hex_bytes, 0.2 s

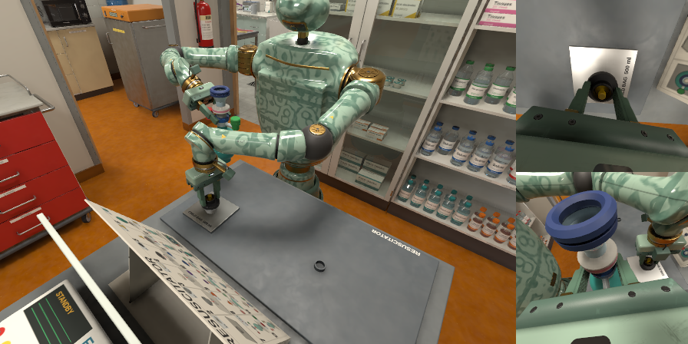R -111 362 759, 69 50 -52, -60 0 -80, 45. L -139 551 587, -1 100 0, -73 0 -68, 42. Base. Camera 625, 1 61 79, 100 -2 0

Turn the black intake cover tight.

800800800800800800A5680080784E80B7FF8029EB800800800
